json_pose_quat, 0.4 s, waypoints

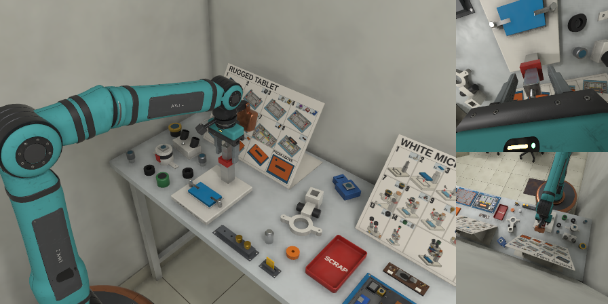R 650 45 128, 0 0 -100, -10 99 0, 62. Base. Camera 28 -745 934, 49 61 -62, 77 -64 -3
{"arm": {"position": [0.650, 0.045, 0.128], "rotation": [0.001, -0.050, 0.999, 0.000], "gripper": 0.062}, "base": [0.000, 0.000, 0.000]}

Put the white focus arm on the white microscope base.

{"arm": {"position": [0.652, 0.037, 0.211], "rotation": [-0.001, -0.053, 0.999, 0.000]}}
